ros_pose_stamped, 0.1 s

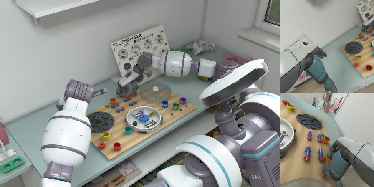R 907 -115 9, 0 1 -100, 47 88 0, 8, tips 24 37 133, 26 77 134, 9 54 91. L 613 383 288, 0 0 -100, -100 0 0, 119, tips 22 14 152, 30 -130 154, 6 -130 154. Base. Camera -297 808 1147, 61 -52 -59, -65 -76 0
right_pose: {position: {x: 0.9068, y: -0.1146, z: 0.0093}, orientation: {x: -0.244, y: -0.970, z: -0.002, w: 0.003}}
right_gripper: {position: 0.0085}
right_thumb: {thumb_x: 0.0244, thumb_y: 0.0367, thumb_z: 0.1328}
right_index: {index_x: 0.0264, index_y: 0.0771, index_z: 0.1344}
right_middle: {middle_x: 0.0087, middle_y: 0.0540, middle_z: 0.0913}
left_pose: {position: {x: 0.6132, y: 0.3834, z: 0.2880}, orientation: {x: 0.707, y: -0.707, z: 0.000, w: 0.000}}
left_gripper: {position: 0.1190}
left_thumb: {thumb_x: 0.0215, thumb_y: 0.0136, thumb_z: 0.1519}
left_index: {index_x: 0.0299, index_y: -0.1296, index_z: 0.1536}
left_middle: {middle_x: 0.0058, middle_y: -0.1301, middle_z: 0.1545}
base: {forward: 0.0000, left: 0.0000, turn_left: 0.000}

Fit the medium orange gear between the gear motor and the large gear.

right_pose: {position: {x: 0.9071, y: -0.1142, z: 0.0134}, orientation: {x: -0.244, y: -0.970, z: -0.002, w: 0.003}}
right_gripper: {position: 0.0041}
right_thumb: {thumb_x: 0.0244, thumb_y: 0.0394, thumb_z: 0.1320}
right_index: {index_x: 0.0264, index_y: 0.0742, index_z: 0.1345}
right_middle: {middle_x: 0.0087, middle_y: 0.0534, middle_z: 0.0877}
base: {forward: 0.0001, left: 0.0000, turn_left: 0.000}
